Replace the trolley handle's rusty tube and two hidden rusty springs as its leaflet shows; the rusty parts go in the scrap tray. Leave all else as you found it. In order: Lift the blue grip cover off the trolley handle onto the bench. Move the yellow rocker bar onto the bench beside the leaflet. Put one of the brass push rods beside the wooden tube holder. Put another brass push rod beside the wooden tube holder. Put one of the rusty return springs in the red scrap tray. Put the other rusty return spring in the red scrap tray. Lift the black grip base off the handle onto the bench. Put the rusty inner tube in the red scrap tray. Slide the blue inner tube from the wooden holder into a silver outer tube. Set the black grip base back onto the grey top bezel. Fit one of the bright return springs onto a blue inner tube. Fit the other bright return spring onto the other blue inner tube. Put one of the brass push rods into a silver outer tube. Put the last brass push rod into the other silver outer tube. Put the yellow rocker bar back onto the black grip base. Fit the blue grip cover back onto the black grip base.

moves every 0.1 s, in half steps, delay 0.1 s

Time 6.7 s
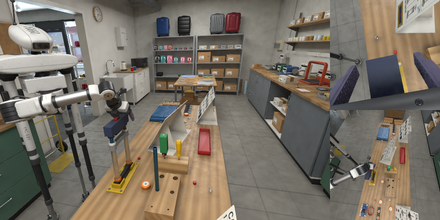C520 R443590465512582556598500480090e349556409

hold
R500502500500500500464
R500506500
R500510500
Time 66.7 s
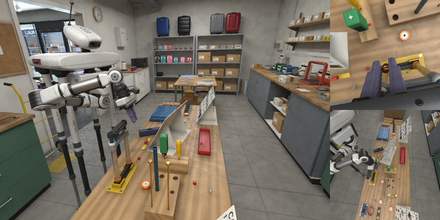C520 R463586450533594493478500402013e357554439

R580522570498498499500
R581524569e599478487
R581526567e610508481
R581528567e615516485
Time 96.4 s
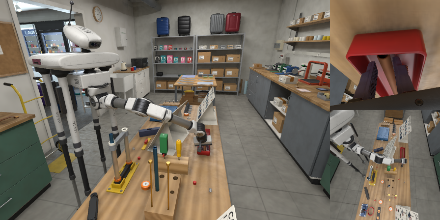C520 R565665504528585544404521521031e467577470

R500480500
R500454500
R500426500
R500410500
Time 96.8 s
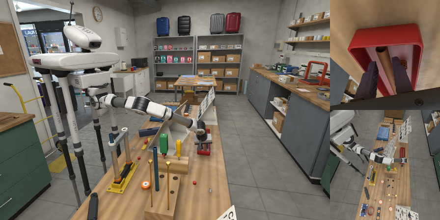C520 R565661504528586544404520521024e467573469

R502402501
R502402501e482452492
R502402501e482458492
R500404500e484456497
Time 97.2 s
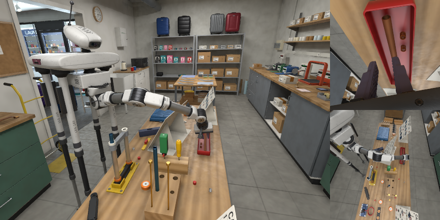C520 R565641504528586543404521520024e464561468

R500404500e485464495
R502402501e485466500
R503402499e488468503
R502404501e489474504
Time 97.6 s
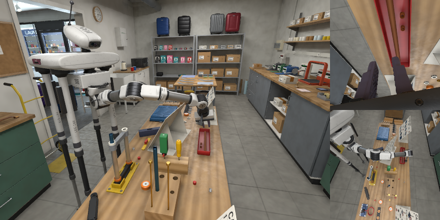C520 R565619504528586543404521520024e460553467

R502412501e491478505
R500424500
R500444500500500500500
R501464503
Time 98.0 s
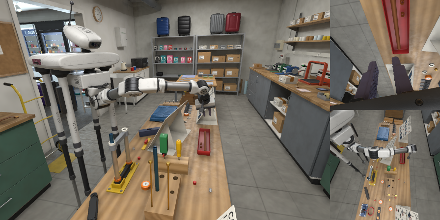C520 R565600504528586543404521520024e459547468

R502482501e501504498
Re500506496
hold
hold
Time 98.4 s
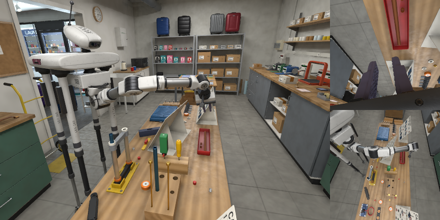C520 R565595505528586544404521520024e459546469

hold
B502497498
B505492493
B508486488
B511480484
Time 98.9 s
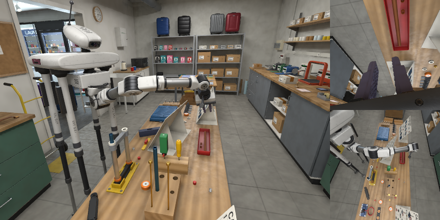C520 R564595502528586543404521521024e458546466

B514474480
B517469476
B519466473
B521463470
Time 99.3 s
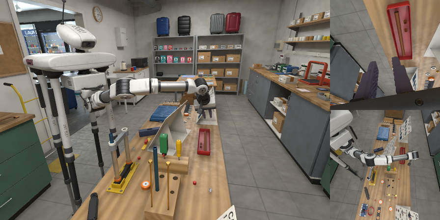C520 R559595477530586541406521526024e450546448

B522460468
B523458467
B524457467
B524457466
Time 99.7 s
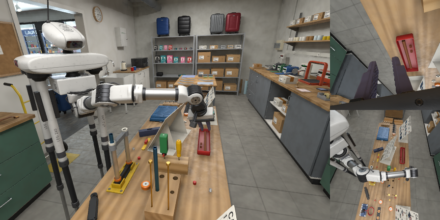C520 R547595437534586539409521535024e437546419

B523458467
B521460468
B520463470
B519466473
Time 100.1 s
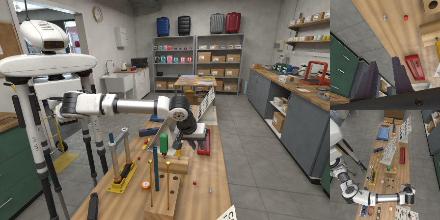C520 R531596397538586535413521544024e419546390

B517470476
B514475480
B511480484
B508486489
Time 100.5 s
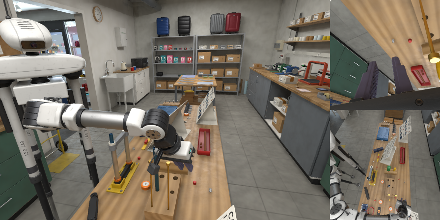C520 R516596368540586532416521550024e404546370

B505491493
hold
hold
hold
